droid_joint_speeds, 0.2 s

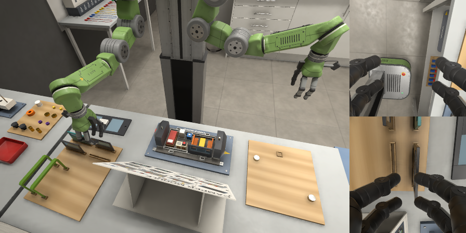R joints 2 0 66 35 136 126 -46, 558 -212 133, 0 1 -100, -100 1 0, 16, tips 19 -16 146, 18 16 146, -18 16 147, -18 -16 146. L joints 80 -22 85 51 119 150 -139, 150 590 200, 0 0 -100, 100 5 0, 69, tips 18 43 147, 18 -42 146, -18 -42 147, -18 42 146. Torso joints 826. Base. Camera 909 287 776, -63 -23 -74, -28 96 -6

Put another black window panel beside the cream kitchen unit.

[0.47, 0.34, -0.22, -0.19, 0.09, -0.14, -0.34, 0.87, 0.000, 0.000, 0.000, 0.000, 0.000, 0.000, 0.000, 0.000, 0.000, 0.000, 0.000, 0.000, 0.00, 0.00, 0.00, 0.00, 0.00, 0.00, 0.00, 0.45, 0.000, 0.000, 0.000, 0.000, 0.000, 0.000, 0.000, 0.000, 0.000, 0.000, 0.000, 0.000, 0.000, 0.000, 0.000, 0.00]
